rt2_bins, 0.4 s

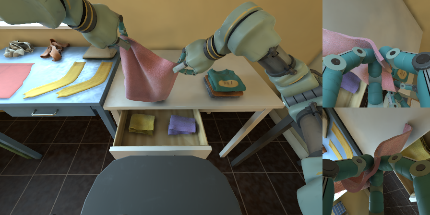R 526 -66 1030, 55 44 -71, -78 -1 -62, 3, tips 0 -12 144, 7 5 143, -7 4 143. L 534 119 1124, 76 -26 -60, 56 -20 80, 2, tips 0 12 146, 5 -4 145, -5 -5 144. Base. Head 0 49. Camera 104 0 1294, 66 0 -75, 0 -100 0

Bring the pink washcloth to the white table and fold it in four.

0 122 121 144 107 107 105 255 128 129 128 128 128 128 128 128 128 120 134 118 126 128 151 255 128 128 128 128 128 128 128 128 128 128 128 128 128 128
